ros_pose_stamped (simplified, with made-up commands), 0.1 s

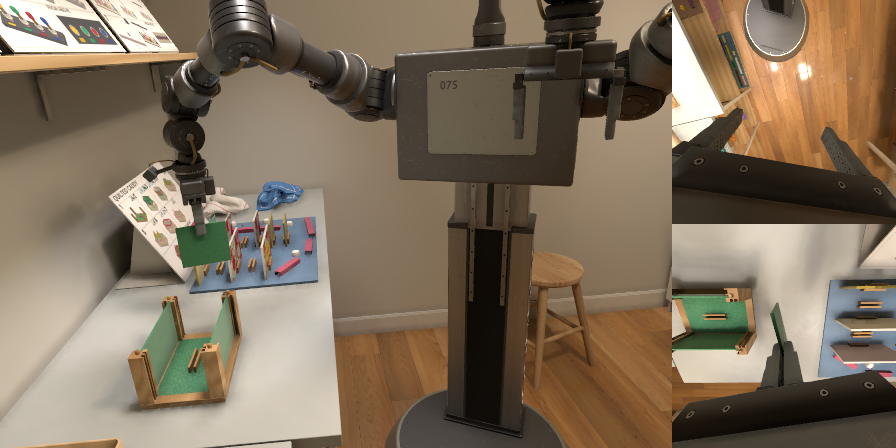R 362 -562 224, 0 0 -100, -77 -64 0, 3. L 357 150 439, 0 0 -100, 0 100 0, 110. Base. Camera 1134 149 576, -84 -41 -34, -41 91 -8
right_pose: {position: {x: 0.3619, y: -0.5619, z: 0.2241}, orientation: {x: 0.906, y: -0.423, z: 0.000, w: 0.001}}
right_gripper: {position: 0.0029}
left_pose: {position: {x: 0.3566, y: 0.1503, z: 0.4392}, orientation: {x: -0.001, y: 1.000, z: 0.000, w: 0.000}}
left_gripper: {position: 0.1100}
base: {forward: 0.0000, left: 0.0000, turn_left: 0.000}

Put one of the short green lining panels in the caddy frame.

right_pose: {position: {x: 0.4116, y: -0.5375, z: 0.2269}, orientation: {x: 0.870, y: -0.493, z: 0.000, w: 0.001}}
right_gripper: {position: 0.0000}
left_pose: {position: {x: 0.3562, y: 0.1503, z: 0.4390}, orientation: {x: -0.001, y: 1.000, z: 0.000, w: 0.000}}
